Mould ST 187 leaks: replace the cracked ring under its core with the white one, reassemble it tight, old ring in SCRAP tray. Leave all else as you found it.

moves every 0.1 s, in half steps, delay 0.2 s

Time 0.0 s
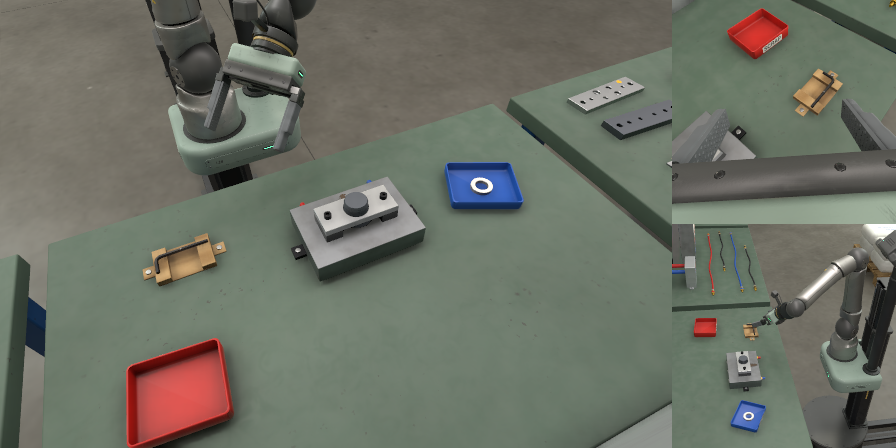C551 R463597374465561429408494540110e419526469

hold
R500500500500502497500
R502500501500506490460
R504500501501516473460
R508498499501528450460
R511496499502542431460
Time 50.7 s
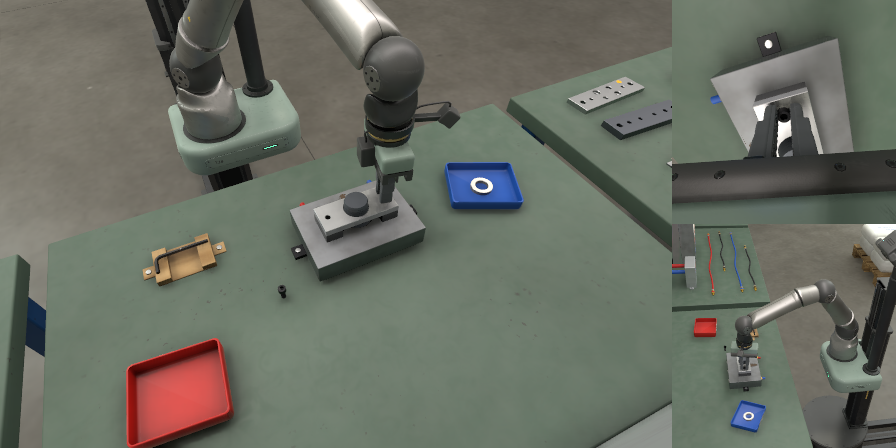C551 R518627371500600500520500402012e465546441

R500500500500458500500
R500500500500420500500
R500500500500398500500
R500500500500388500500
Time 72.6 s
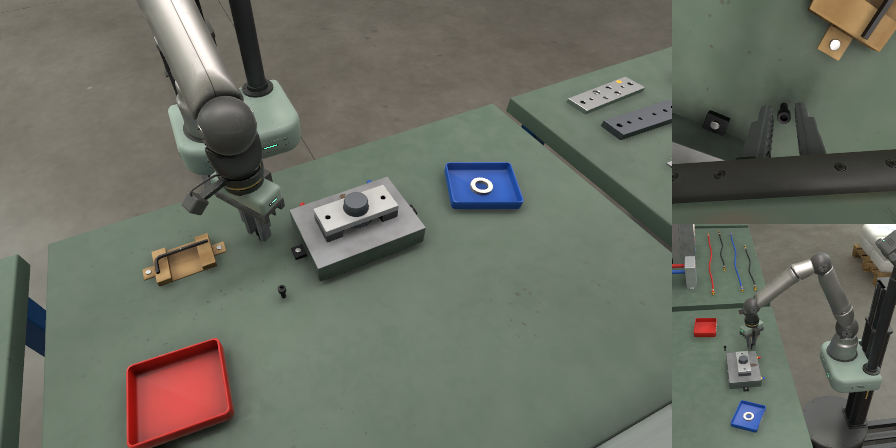C551 R462641362500600500418500557021e423537430

R504474501497498500500
R513474500490494500535
R533468500480486500500
R554462501468480503500
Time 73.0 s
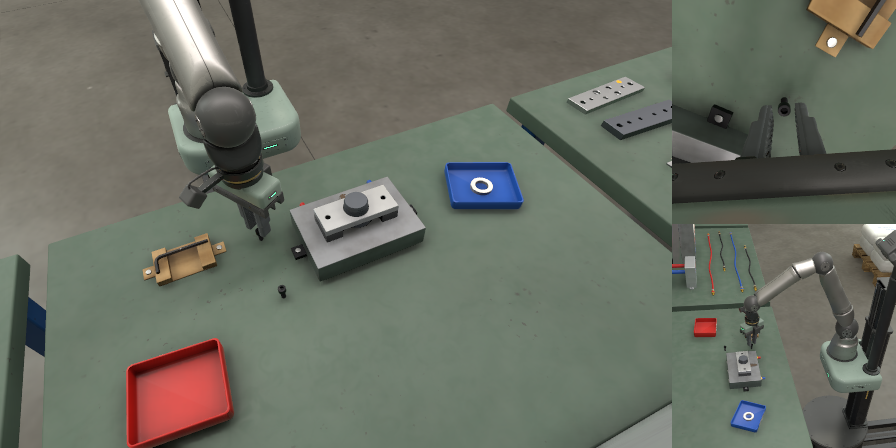C551 R463637362500600498417501556025e423535433

R570456504456474504500
R579452502450470507500
R582454502449468511500
R583460503449470514500
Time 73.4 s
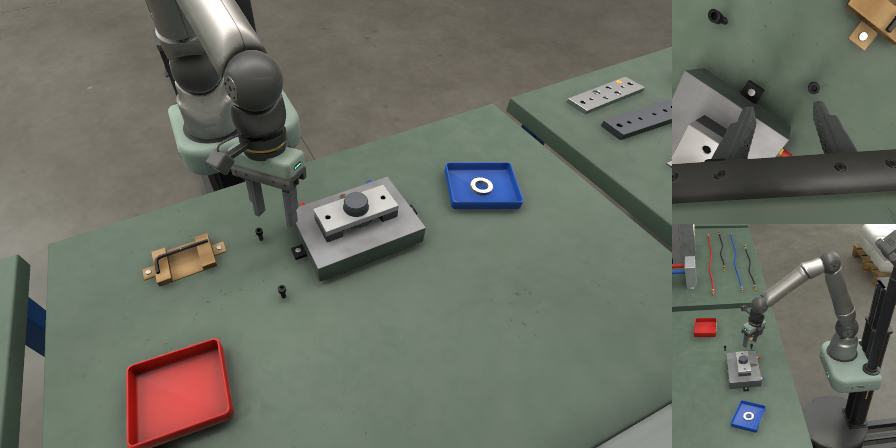C551 R476628363500596471409511539056e427531445

R582468505448472515500
R579476505448474518500
R573484503453478519500
R562492502459482517500
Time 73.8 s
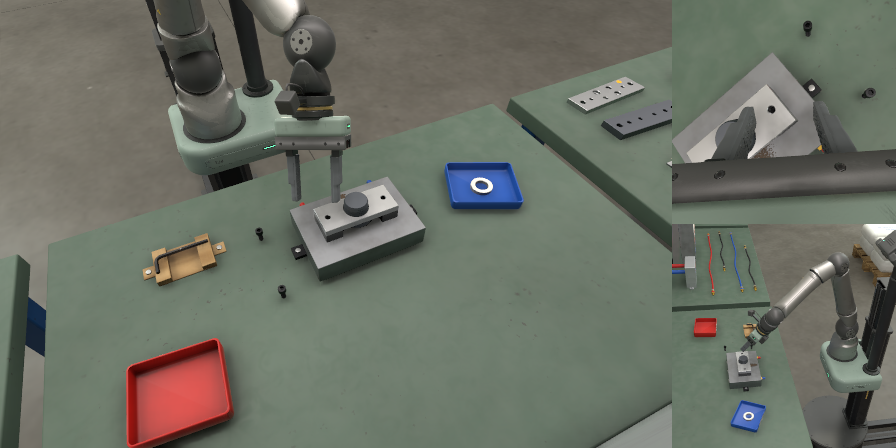C551 R494620363500578437401510513056e433531450

R542496502474488511500
R522498501486494505500
R507498500493498502500
R501500498
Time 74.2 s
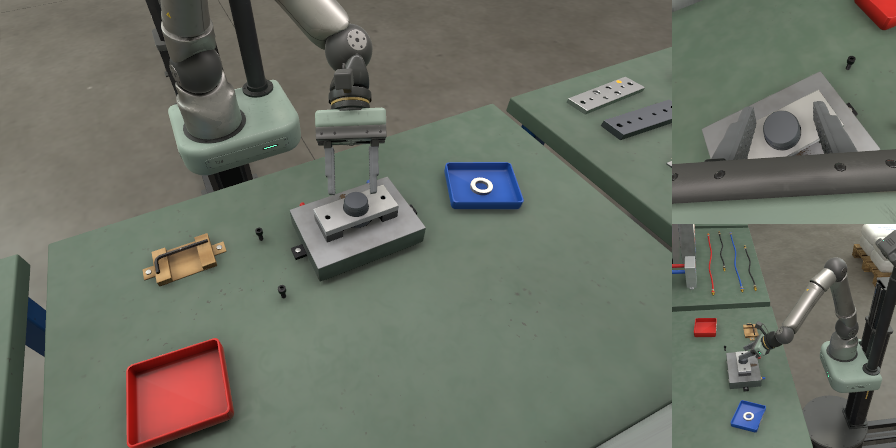C551 R505618364501560420400501500056e440533448

hold
hold
R500506500
R500514500
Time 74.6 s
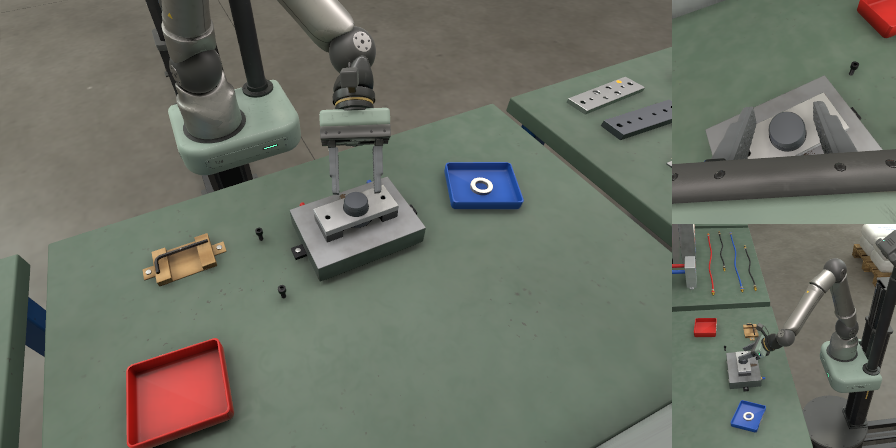C551 R506618364501558419400500499056e440533448

R498526499
R498534499
R498530499
R500516500
